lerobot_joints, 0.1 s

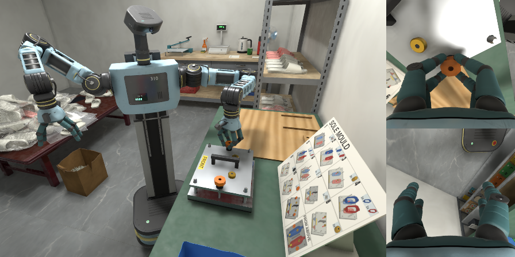R joints 25 132 -22 135 -56 71 112, 303 -360 197, 0 0 -100, 0 100 0, 112, tips 19 -66 131, 19 66 131, -19 66 131, -19 -66 131. L joints 70 76 -69 120 -93 94 -109, 401 310 109, 0 1 -100, -88 -47 0, 12, tips 19 13 129, 19 -15 131, -19 -14 130, -19 16 130. Torso joints 684. Base. Camera 1104 -10 603, -86 20 -48, 24 97 -3
{"right_j1.pos": 24.7, "right_j2.pos": 132.2, "right_j3.pos": -21.5, "right_j4.pos": 134.9, "right_j5.pos": -55.6, "right_j6.pos": 70.7, "right_j7.pos": 111.7, "right_grip.pos": 100, "right_thumb_x.pos": 18.6, "right_thumb_y.pos": -65.8, "right_thumb_z.pos": 131.2, "right_index_x.pos": 18.6, "right_index_y.pos": 65.7, "right_index_z.pos": 131.2, "right_middle_x.pos": -18.6, "right_middle_y.pos": 65.7, "right_middle_z.pos": 131.2, "right_ring_x.pos": -18.6, "right_ring_y.pos": -65.7, "right_ring_z.pos": 131.2, "left_j1.pos": 70.3, "left_j2.pos": 76.2, "left_j3.pos": -68.9, "left_j4.pos": 120.4, "left_j5.pos": -93.2, "left_j6.pos": 94.3, "left_j7.pos": -109.1, "left_grip.pos": 11, "left_thumb_x.pos": 19.4, "left_thumb_y.pos": 13.3, "left_thumb_z.pos": 129.5, "left_index_x.pos": 18.6, "left_index_y.pos": -15.1, "left_index_z.pos": 130.8, "left_middle_x.pos": -18.6, "left_middle_y.pos": -14.3, "left_middle_z.pos": 130.1, "left_ring_x.pos": -18.6, "left_ring_y.pos": 15.8, "left_ring_z.pos": 130.2, "t1.pos": 683.8, "forward.pos": 0.0, "left.pos": 0.0, "turn_left.pos": 0.0}

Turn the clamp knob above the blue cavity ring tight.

{"right_j1.pos": 24.8, "right_j2.pos": 132.3, "right_j3.pos": -21.6, "right_j4.pos": 135.0, "right_j5.pos": -55.6, "right_j6.pos": 70.7, "right_j7.pos": 111.7, "right_grip.pos": 100, "right_thumb_x.pos": 18.6, "right_thumb_y.pos": -65.8, "right_thumb_z.pos": 131.2, "right_index_x.pos": 18.6, "right_index_y.pos": 65.7, "right_index_z.pos": 131.2, "right_middle_x.pos": -18.6, "right_middle_y.pos": 65.7, "right_middle_z.pos": 131.2, "right_ring_x.pos": -18.6, "right_ring_y.pos": -65.7, "right_ring_z.pos": 131.2, "left_j1.pos": 69.9, "left_j2.pos": 76.2, "left_j3.pos": -68.4, "left_j4.pos": 120.2, "left_j5.pos": -92.9, "left_j6.pos": 94.6, "left_j7.pos": -147.7, "left_grip.pos": 0, "left_thumb_x.pos": 18.3, "left_thumb_y.pos": -3.1, "left_thumb_z.pos": 122.2, "left_index_x.pos": 18.6, "left_index_y.pos": 15.8, "left_index_z.pos": 113.8, "left_middle_x.pos": -18.6, "left_middle_y.pos": 13.6, "left_middle_z.pos": 115.1, "left_ring_x.pos": -18.6, "left_ring_y.pos": -12.9, "left_ring_z.pos": 114.4, "t1.pos": 683.9, "forward.pos": 0.0, "left.pos": 0.0, "turn_left.pos": 0.0}
